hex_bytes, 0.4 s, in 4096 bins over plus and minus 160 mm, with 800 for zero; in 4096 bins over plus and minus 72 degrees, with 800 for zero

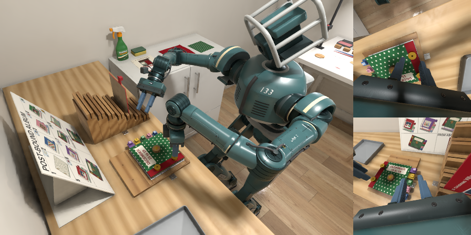R -124 604 721, -34 58 -74, -91 0 42, 28. L 8 653 549, -3 100 0, 8 0 -100, 36. Base. Camera 749, 2 67 74, 100 -2 0

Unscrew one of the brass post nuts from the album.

7F7805806800800800BE47F67FD85D80F8298A2AD4800800800
